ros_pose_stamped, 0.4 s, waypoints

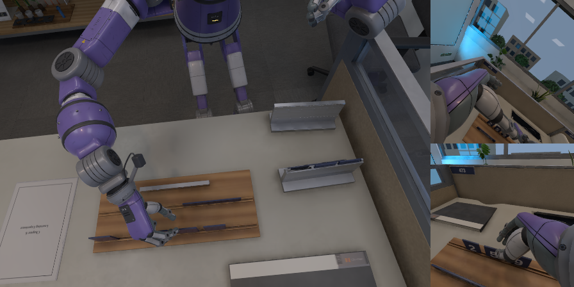R 693 -250 109, 6 53 -85, 99 -12 -1, 17, tips 15 31 124, 24 62 125, 6 63 125, -10 40 66. L 473 45 505, 41 -85 -34, -89 -45 7, 96, tips 15 12 123, 21 -106 124, 4 -106 125, -13 -107 122. Base. Camera 831 -124 729, -47 4 -88, 20 98 -7
right_pose: {position: {x: 0.6931, y: -0.2504, z: 0.1087}, orientation: {x: -0.719, y: -0.638, z: -0.205, w: 0.186}}
right_gripper: {position: 0.0166}
right_thumb: {thumb_x: 0.0149, thumb_y: 0.0310, thumb_z: 0.1243}
right_index: {index_x: 0.0238, index_y: 0.0624, index_z: 0.1255}
right_middle: {middle_x: 0.0062, middle_y: 0.0628, middle_z: 0.1250}
right_ring: {ring_x: -0.0100, ring_y: 0.0402, ring_z: 0.0656}
left_pose: {position: {x: 0.4727, y: 0.0448, z: 0.5054}, orientation: {x: 0.707, y: -0.412, z: 0.475, w: 0.323}}
left_gripper: {position: 0.0960}
left_thumb: {thumb_x: 0.0150, thumb_y: 0.0120, thumb_z: 0.1231}
left_index: {index_x: 0.0211, index_y: -0.1056, index_z: 0.1242}
left_middle: {middle_x: 0.0040, middle_y: -0.1062, middle_z: 0.1253}
left_ring: {ring_x: -0.0126, ring_y: -0.1069, ring_z: 0.1215}
base: {forward: 0.0000, left: 0.0000, turn_left: 0.000}

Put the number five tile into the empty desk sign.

right_pose: {position: {x: 0.7012, y: -0.2344, z: 0.0839}, orientation: {x: -0.719, y: -0.638, z: -0.205, w: 0.182}}
right_gripper: {position: 0.0168}
right_thumb: {thumb_x: 0.0145, thumb_y: 0.0308, thumb_z: 0.1243}
right_index: {index_x: 0.0238, index_y: 0.0625, index_z: 0.1255}
right_middle: {middle_x: 0.0062, middle_y: 0.0624, middle_z: 0.1250}
right_ring: {ring_x: -0.0100, ring_y: 0.0403, ring_z: 0.0655}
left_pose: {position: {x: 0.4726, y: 0.0449, z: 0.5055}, orientation: {x: 0.707, y: -0.412, z: 0.475, w: 0.323}}
base: {forward: 0.0000, left: 0.0001, turn_left: 0.000}
